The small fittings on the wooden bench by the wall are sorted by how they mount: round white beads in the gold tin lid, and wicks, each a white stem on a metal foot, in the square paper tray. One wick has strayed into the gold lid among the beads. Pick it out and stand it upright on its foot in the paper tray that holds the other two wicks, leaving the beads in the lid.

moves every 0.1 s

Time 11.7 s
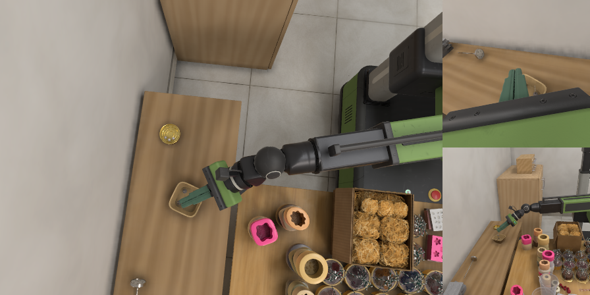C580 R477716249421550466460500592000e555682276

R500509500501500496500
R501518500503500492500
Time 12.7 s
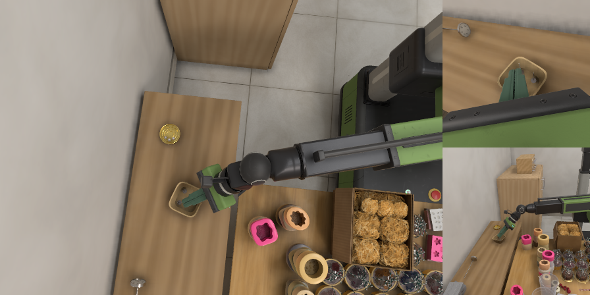C580 R478729249435570472460500592000e547682272

hold
hold
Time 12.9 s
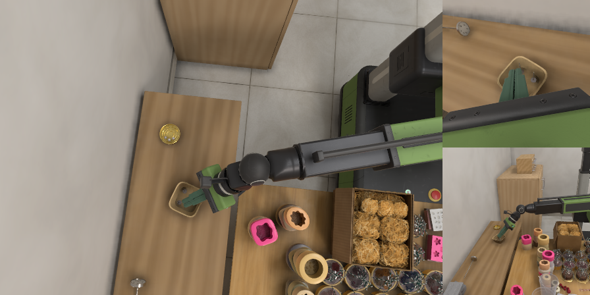C580 R478729249435570472460500592000e546682272

hold
R500501500500500500520
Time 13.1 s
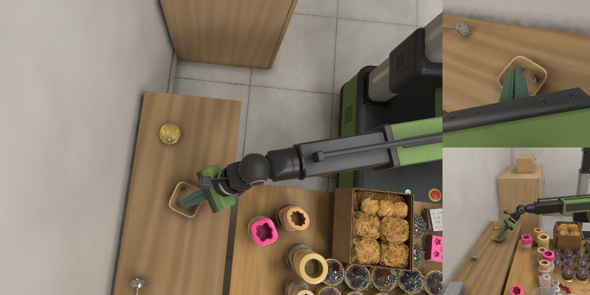C580 R478729249435571472460500592000e546682272

hold
hold
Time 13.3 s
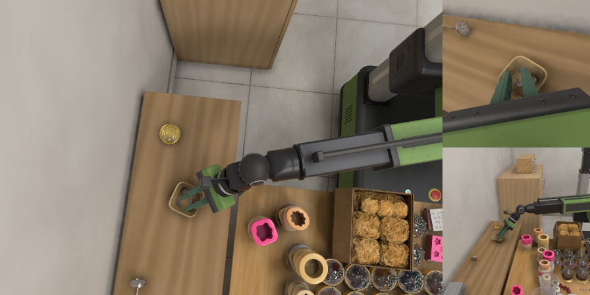C580 R478729249435571472460500592020e546682272

hold
R500499500
R500495500498500503500
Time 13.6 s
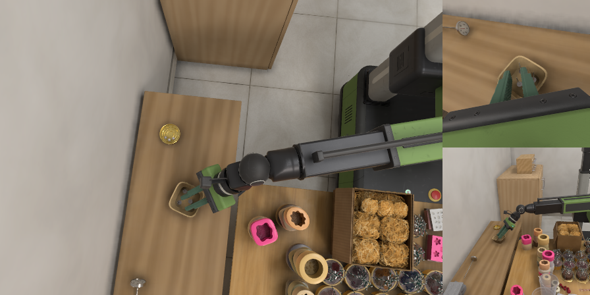C580 R478729249435571472460500592020e546682272

R503489501497500506500
R510479504495500511500
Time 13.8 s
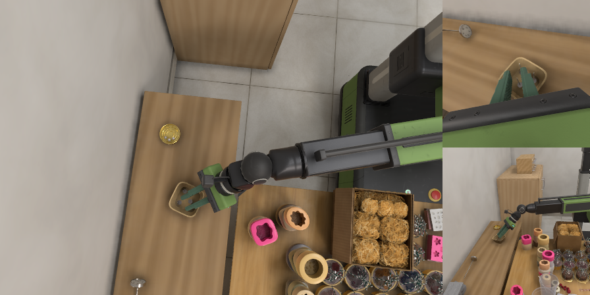C580 R479727249433568470460500592020e548682273

R519471509494500515500
R532469514493500516500
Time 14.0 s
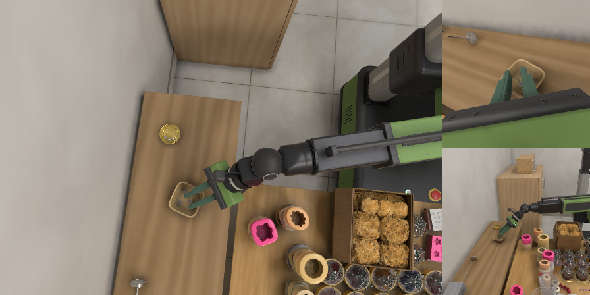C580 R482722251427560468460500592020e554682275

R540472518494500514500
R540480517496500509500
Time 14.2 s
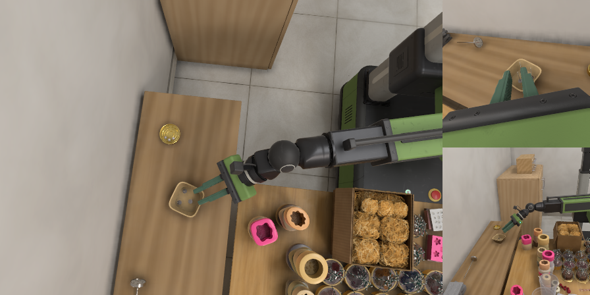C580 R487719253423555466460500592020e564682279

R533488514498500505500
R521494509
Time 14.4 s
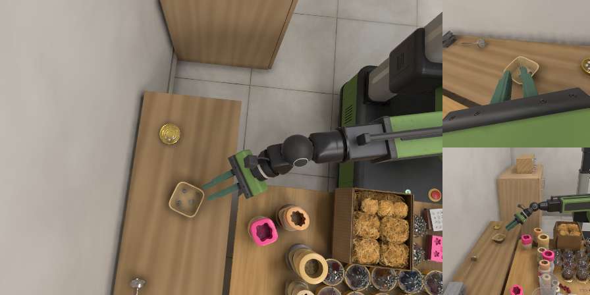C580 R494716256421551466460500592020e571682282

hold
hold
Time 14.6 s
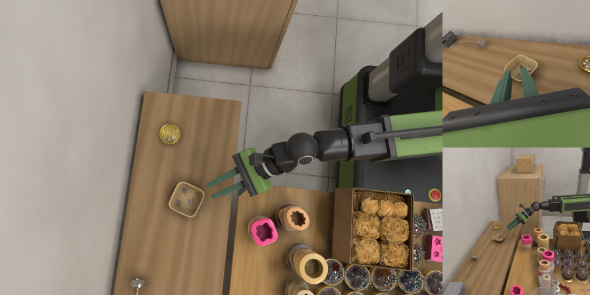C580 R496716257421551466460500592020e574682283

hold
hold
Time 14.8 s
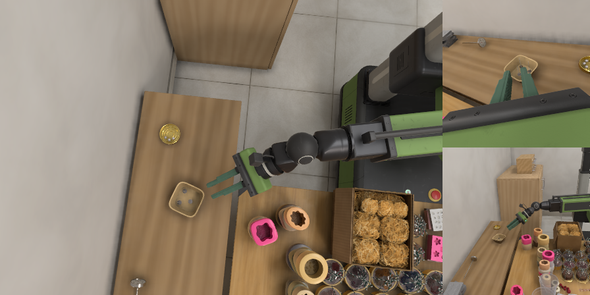C580 R496716257421551466460500592020e574682283

hold
hold
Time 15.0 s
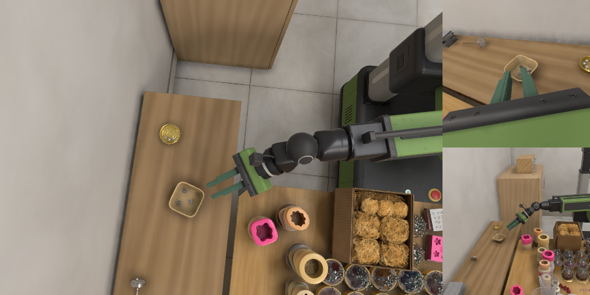C580 R496716257421551466460500592020e574682283

hold
hold
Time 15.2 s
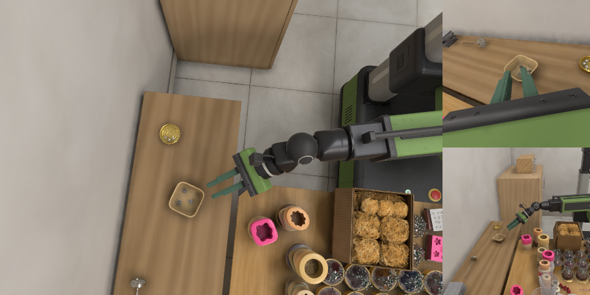C580 R496716257421551466460500592020e574682283

hold
hold
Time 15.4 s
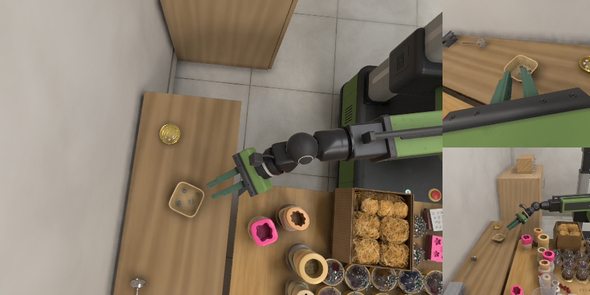C580 R496716257421551466460500592020e574682283

done
